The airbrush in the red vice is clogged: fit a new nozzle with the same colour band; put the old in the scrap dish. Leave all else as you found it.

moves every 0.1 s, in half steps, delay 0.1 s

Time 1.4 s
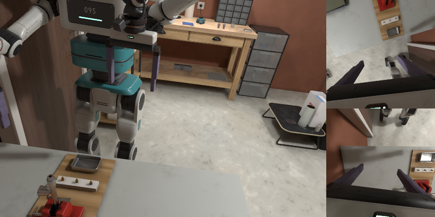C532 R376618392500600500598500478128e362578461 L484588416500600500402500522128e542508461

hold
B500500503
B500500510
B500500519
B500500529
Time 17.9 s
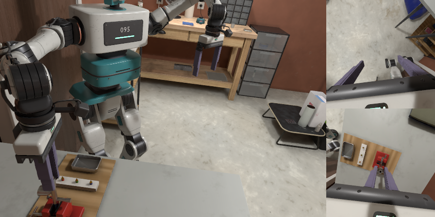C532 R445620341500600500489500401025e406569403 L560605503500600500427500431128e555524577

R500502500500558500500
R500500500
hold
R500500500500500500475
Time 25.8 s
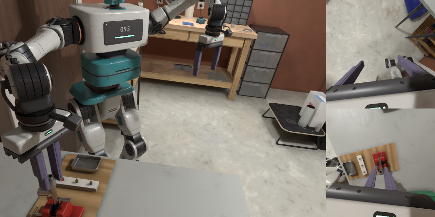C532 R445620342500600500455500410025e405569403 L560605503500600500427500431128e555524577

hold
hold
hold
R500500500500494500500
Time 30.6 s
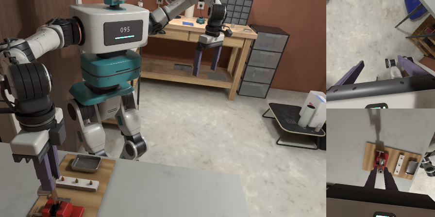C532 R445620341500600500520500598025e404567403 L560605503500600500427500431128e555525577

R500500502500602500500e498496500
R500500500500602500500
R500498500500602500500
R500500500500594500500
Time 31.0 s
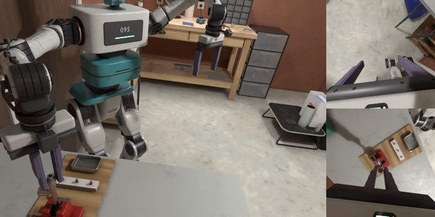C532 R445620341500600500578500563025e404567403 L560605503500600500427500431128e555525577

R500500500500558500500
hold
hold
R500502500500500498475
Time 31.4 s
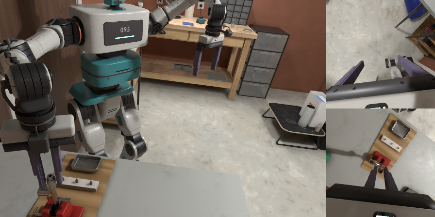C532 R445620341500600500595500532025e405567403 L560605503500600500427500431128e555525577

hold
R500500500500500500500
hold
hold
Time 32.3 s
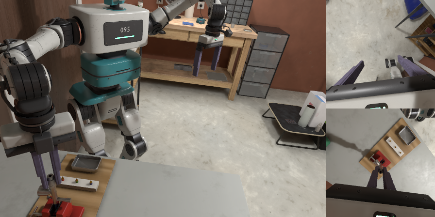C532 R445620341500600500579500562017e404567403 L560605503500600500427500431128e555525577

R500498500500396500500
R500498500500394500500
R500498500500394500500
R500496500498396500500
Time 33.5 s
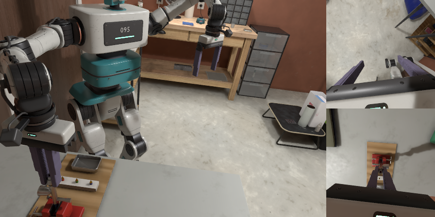C532 R445619341500600500400500502017e405566403 L560605503500600500427500431128e555525577

R500500500
hold
R500496500
R500478500
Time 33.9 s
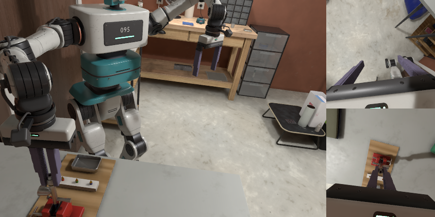C532 R445619341500600500400500499017e405566403 L560605503500600500427500431128e555525577

R501458504
R503452530
R503464558500502500500e441496505
R491502576500504500500e416514507
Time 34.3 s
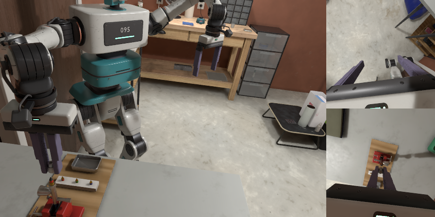C532 R446611346500600499400500499017e403563403 L560605503500600500427500431128e555525577

R479542583502506500500e407530513
R471564582504506499500
R466574576504506499500
R464576574
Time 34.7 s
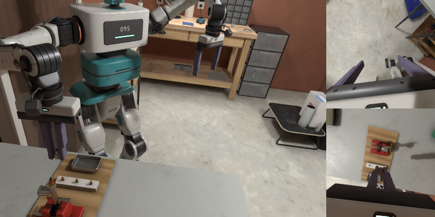C532 R441620363500600499400500503017e384568406 L560605503500600500427500431128e555525577

R463576571502504500500
R466580566502506500500
R472584557502506499500
R481588539502504499500
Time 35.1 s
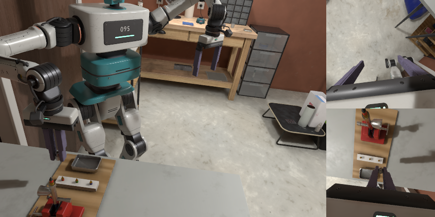C532 R433640380500600500400500507017e366573414 L560605503500600500427500431128e555525577

R489588520500504500500
R496570507500502500500
R500548502
R500528498
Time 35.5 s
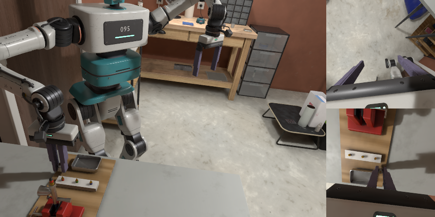C532 R431655382500600500400500508017e365575414 L560605503500600500427500431128e555525577

R500516498
R500506500
hold
hold
R500502500500500500511
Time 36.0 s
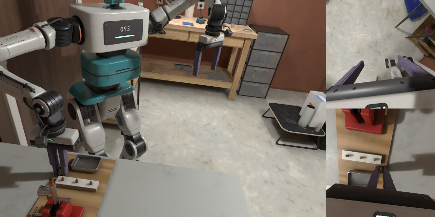C532 R431657382500600500400500508017e365576414 L560605503500600500427500431128e555525577

hold
hold
hold
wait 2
R498486500
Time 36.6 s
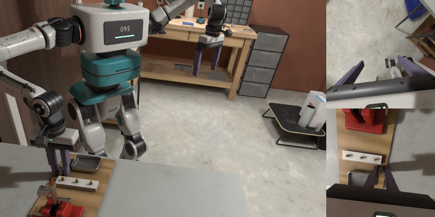C532 R432657382500600500400500508028e365576414 L560605503500600500427500431128e555525577

R498456500
R504428493
R507412479
R513410460500500500492
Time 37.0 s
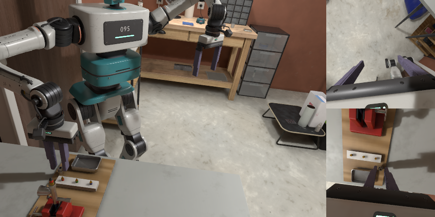C532 R432646381500600500400500508028e365574414 L560605503500600500427500431128e555525577

R520418441e543484473
R524424432
R525424426
R525430430
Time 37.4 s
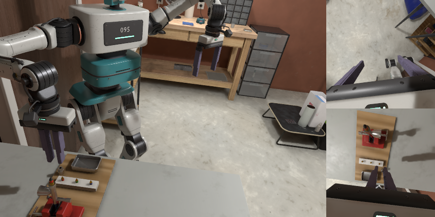C532 R436627368500600500400500508020e376570408 L560605503500600500427500431128e555525577

R524436434
R520444439
R519452443
R519464445
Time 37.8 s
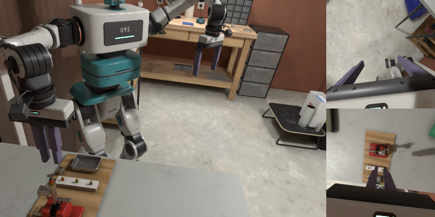C532 R441613353500600501400500508020e392565404 L560605503500600500427500431128e555525577

R517480446
R512498456
R509514469
R505520481
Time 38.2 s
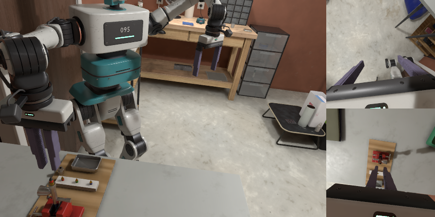C532 R445610343500600501400500508020e405562403 L560605503500600500427500431128e555525577

R502520490
R501514496
hold
R500500500500500500500
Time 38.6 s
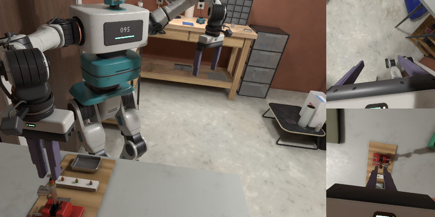C532 R445614342500600500400500508020e405563403 L560605503500600500427500431128e555525577

R500500500
hold
hold
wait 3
R500510500
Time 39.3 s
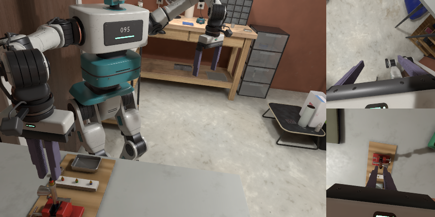C532 R445614342500600500400500508020e406563403 L560605503500600500427500431128e555525577

R500522500
R500524500
R500518500
R500510500
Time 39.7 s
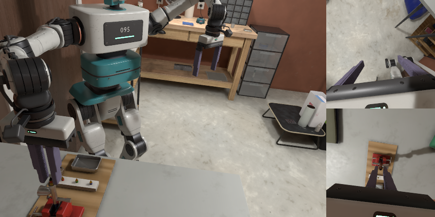C532 R445618342500600500400500508020e404565403 L560605503500600500427500431128e555525577

hold
hold
R500500500500500500480
hold
hold
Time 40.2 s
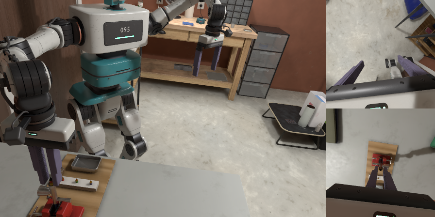C532 R445619342500600500400500508020e404566403 L560605503500600500427500431128e555525577

hold
hold
hold
R500482502
R500464508
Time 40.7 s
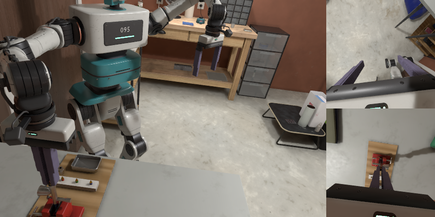C532 R445617342500600500400500508007e404565403 L560605503500600500427500431128e555525577

R504470536
R505490569e434504503
R506520588
R507542594
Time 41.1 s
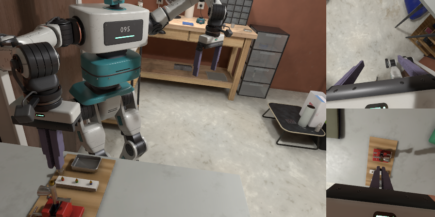C532 R446614352500600499400500508007e397565403 L560605503500600500427500431128e555525577

R509556594
R509560593
R507560592
R507560592
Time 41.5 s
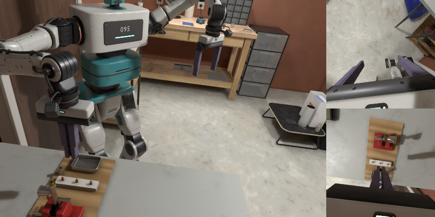C532 R448627375500600499400500508007e381572407 L560605503500600500427500431128e555525577

R508564588
R507570578
R504578554
R503582530
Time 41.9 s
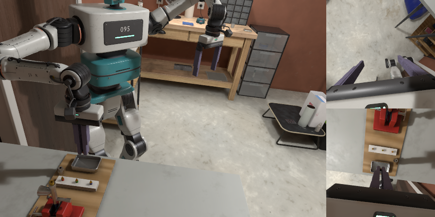C532 R449640390500600499400500508007e377575408 L560605503500600500427500431128e555525577

R501570513
R501548504
R500524500
hold
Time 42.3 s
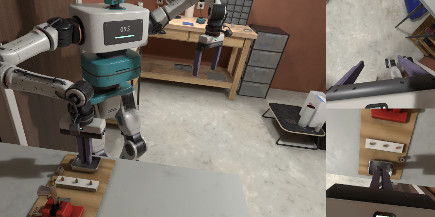C532 R450654393500600500400500508007e376580409 L560605503500600500427500431128e555525577

hold
hold
hold
R500500500500500500513
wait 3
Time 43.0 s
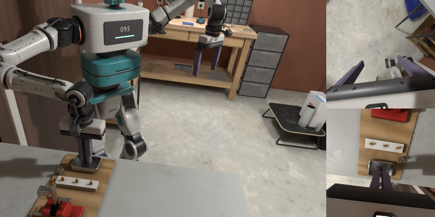C532 R449654393500600500400500508007e376579409 L560605503500600500427500431128e555525577

hold
hold
R500486500
R500462500
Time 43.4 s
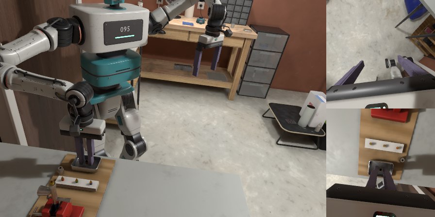C532 R450653393500600500400500508020e376579409 L560605503500600500427500431128e555525577

R491454486
R475464459
R464480442e480482506
R460492441
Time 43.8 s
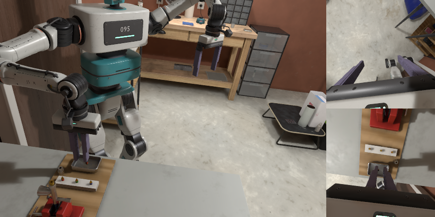C532 R445645385500600500400500508020e374576410 L560605503500600500427500431128e555525577

R465498447
R470500452
R476504462
R484512474
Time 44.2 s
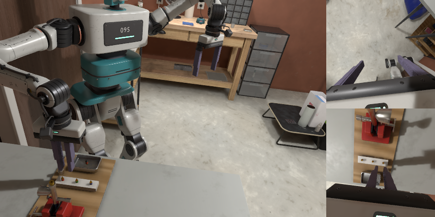C532 R438645375500600500400500508020e372575410 L560605503500600500427500431128e555525577

R490516483
R496516493
R500512500
hold
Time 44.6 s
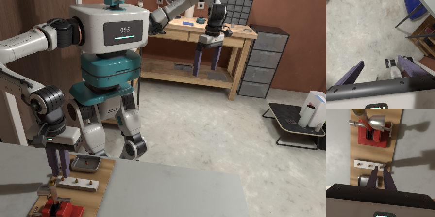C532 R436648373500600500400500508020e372576410 L560605503500600500427500431128e555525577

hold
hold
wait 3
R500510498
R499522498
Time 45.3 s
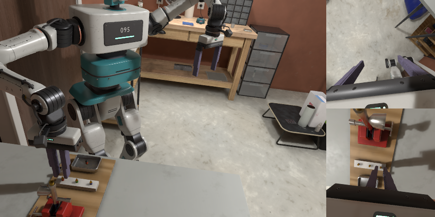C532 R437649373500600500400500508020e372576410 L560605503500600500427500431128e555525577

R498524500
R500520500
hold
hold
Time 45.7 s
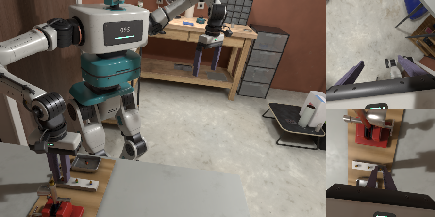C532 R437653372500600500400500508020e372577410 L560605503500600500427500431128e555525577

R500500500500500500480
hold
hold
hold
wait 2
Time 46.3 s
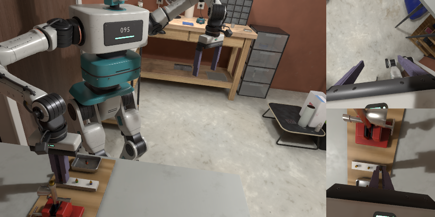C532 R437653372500600500400500508008e372577410 L560605503500600500427500431128e555525577

hold
hold
R500470498
R501436494
R505416479
